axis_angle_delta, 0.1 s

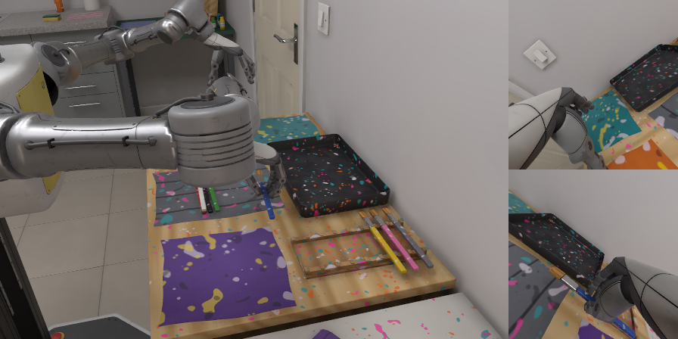R 569 -88 888, 9 -1 -100, 100 0 9, 8, tips 17 39 134, 25 64 135, 7 63 135, -11 61 132. L 578 347 1007, 0 0 -100, -100 0 0, 104, tips 9 10 133, 25 -112 135, 7 -113 135, -11 -113 131. Base. Camera 375 -924 1427, 18 85 -49, 97 -22 -4

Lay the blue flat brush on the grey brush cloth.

right position: -2.6 3.4 -0.1; rotation: 0.15 0.92 0.37 1.6; gripper: 0.0; thumb: 0.0 1.0 -0.3; index: -0.1 -0.5 -0.1; middle: 0.0 -0.2 -0.1; ring: 0.0 -0.1 -0.1
left position: 0.0 0.0 0.0; rotation: 0.28 -0.95 -0.14 0.1
base: 0.0 0.0 0.0
